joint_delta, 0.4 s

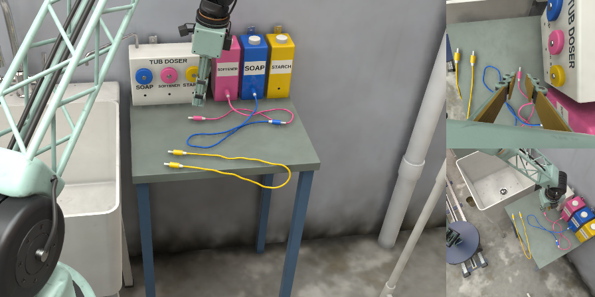R joints -33 55 84 11 43 -112, 753 529 88, -9 9 -99, 68 73 1, 30. Torso joints 204. Base. Camera -36 -528 926, 51 60 -62, 78 -62 4

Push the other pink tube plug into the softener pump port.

R500508497502504474500
